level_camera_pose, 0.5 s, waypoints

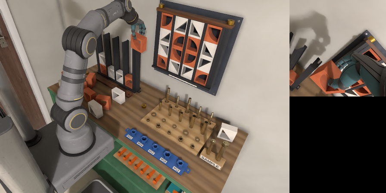R -19 384 985, 5 99 13, 63 -13 77, 34, tips 12 15 104, 18 62 105, 4 62 105. Base. Camera 1599, 3 63 78, 100 -4 0
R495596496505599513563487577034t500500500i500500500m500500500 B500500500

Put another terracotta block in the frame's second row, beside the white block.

R496595498505599513563487576020t502523494i499486496m500491498
